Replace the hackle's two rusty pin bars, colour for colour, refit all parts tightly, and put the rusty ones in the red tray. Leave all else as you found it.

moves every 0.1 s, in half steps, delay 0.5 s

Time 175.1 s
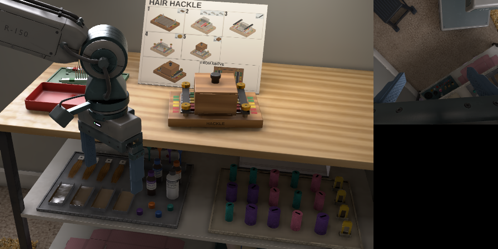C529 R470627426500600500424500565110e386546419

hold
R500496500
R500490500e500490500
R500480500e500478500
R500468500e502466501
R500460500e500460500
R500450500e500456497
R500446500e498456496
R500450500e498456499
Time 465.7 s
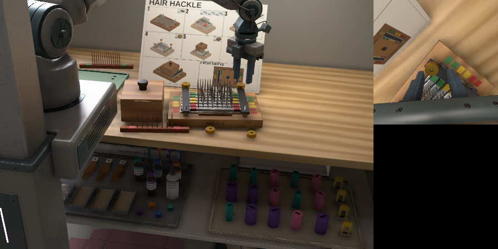C529 R550657600501600500575499434042e472562582

R493500411500408500500
R483502410500406500500e517452453
R474504410500408500500
R471516420500408500500
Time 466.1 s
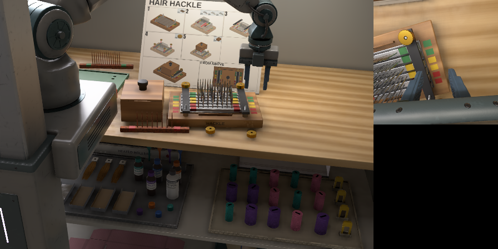C529 R559657580501600499600499500044e483553571

R475532439500408500500
R485542461499418499500
R492540482499438499500
R497528494500462500500
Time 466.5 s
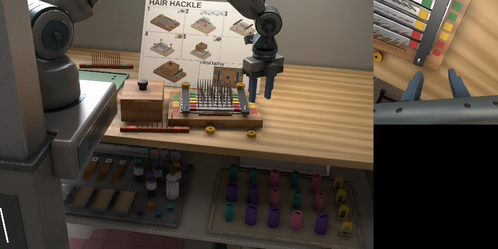C529 R557657561501600500578500562044e488543560

R499514499499482501500
hold
R500500500500500500500
R500498500
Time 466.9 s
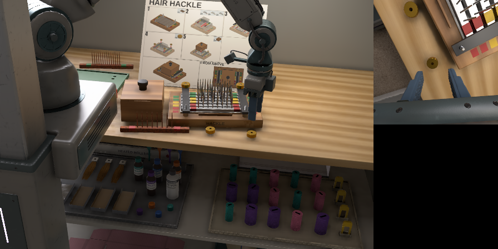C529 R553663550501600500534500594044e492540553

R500508500
R497522500
R499538499
R499546499
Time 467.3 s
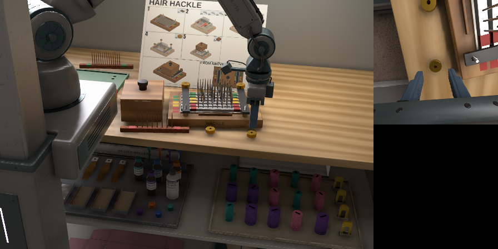C529 R552667549500600499516501599044e494542551

R499544499
R500530500
R500514500
hold
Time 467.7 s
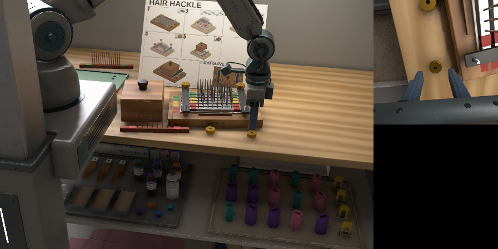C529 R552669549501600499516501599044e495543551

hold
R500500500500500500460
R500500500500500500460
R500500500500500500465
